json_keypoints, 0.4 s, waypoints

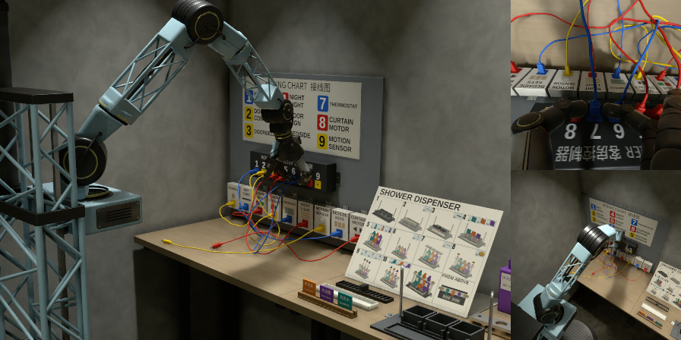R 816 -121 231, 39 4 -92, 3 100 5, 23, tips 0 -25 158, 30 121 160, 0 20 158, -30 125 156. Base. Camera -885 -1632 700, 69 70 -18, 71 -70 0
{"arm": {"points": [769.7, -125.2, 341.2, 815.8, -141.7, 229.6, 817.1, -99.3, 232.0], "thumb": [0.0, -25.3, 157.9], "index": [30.3, 121.1, 160.3], "middle": [0.0, 20.5, 158.3], "ring": [-30.3, 125.3, 156.2]}, "base": [0.0, 0.0, 0.000]}

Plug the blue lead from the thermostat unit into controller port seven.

{"arm": {"points": [764.1, -127.0, 336.2, 812.0, -142.2, 224.4, 812.4, -92.5, 229.0], "thumb": [0.0, -24.2, 157.8], "index": [30.3, 126.7, 154.1], "middle": [0.0, 28.3, 162.5], "ring": [-30.3, 124.3, 157.2]}, "base": [-0.1, 0.0, 0.001]}
